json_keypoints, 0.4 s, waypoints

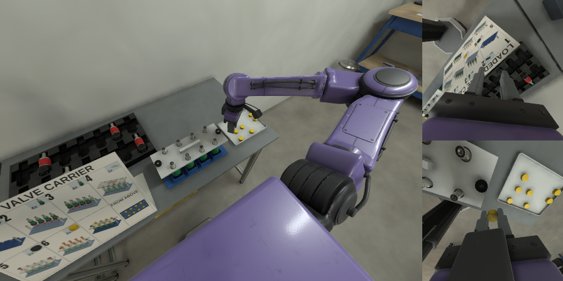R 401 -336 166, -2 -4 -100, 55 -84 3, 23. L 461 421 330, 0 0 -100, 83 56 0, 36. Base. Head -33 56. Camera 110 -39 668, 47 -30 -83, -54 -84 0
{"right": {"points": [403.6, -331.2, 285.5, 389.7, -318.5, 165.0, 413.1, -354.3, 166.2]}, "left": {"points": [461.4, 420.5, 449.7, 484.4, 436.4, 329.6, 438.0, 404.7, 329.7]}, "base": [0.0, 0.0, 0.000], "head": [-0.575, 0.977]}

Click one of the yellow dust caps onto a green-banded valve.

{"right": {"points": [402.9, -252.2, 313.5, 395.0, -246.6, 193.5, 411.8, -257.5, 193.6]}, "left": {"points": [461.2, 420.7, 449.8, 484.2, 436.4, 329.7, 437.8, 404.7, 329.8]}, "base": [-0.1, 0.0, 0.000]}
